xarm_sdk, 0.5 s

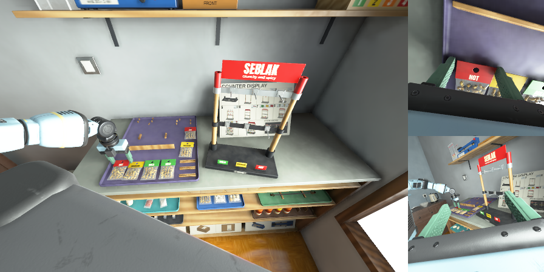R 362 -366 293, 40 90 18, 91 -40 -1, 101. L 389 563 19, -1 -1 -100, 41 -91 0, 75. Base. Head 21 42. Camera 111 29 585, 69 26 -67, 35 -94 0
right.set_servo_cartesian([361.6, -366.0, 293.5, -1.6, -79.3, -112.2])
right.set_gripper_position(780)
left.set_servo_cartesian([388.6, 563.3, 18.8, 179.9, 0.6, 24.0])
left.set_gripper_position(583)
base.move(0.0, 0.0, 0.0)
head.move(20.7, 42.0)

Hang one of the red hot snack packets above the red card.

right.set_servo_cartesian([361.7, -365.8, 293.5, -1.7, -79.3, -112.2])
left.set_servo_cartesian([388.7, 563.0, 17.7, 180.0, 0.7, 24.0])
left.set_gripper_position(458)
base.move(-0.1, 0.1, 0.0)
